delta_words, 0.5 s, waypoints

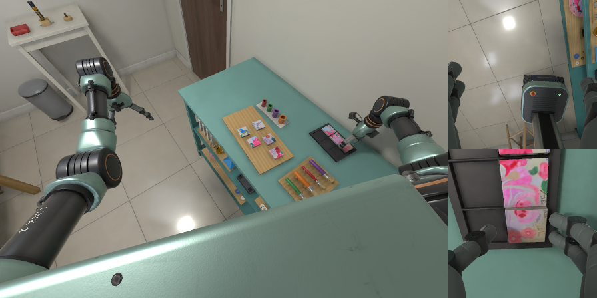R 572 682 421, 0 100 0, 87 0 49, 59, tips 0 -38 146, 12 37 147, -12 38 147. L -381 566 456, 0 100 0, 97 0 25, 126, tips 0 75 145, 12 -74 147, -12 -74 147. Base. Camera 727, 0 87 50, 100 0 0

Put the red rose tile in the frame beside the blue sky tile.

R left 156 up 17 away 6 ccw 32 open 2t500499500i500500500m500501500 L near 1 B500500500
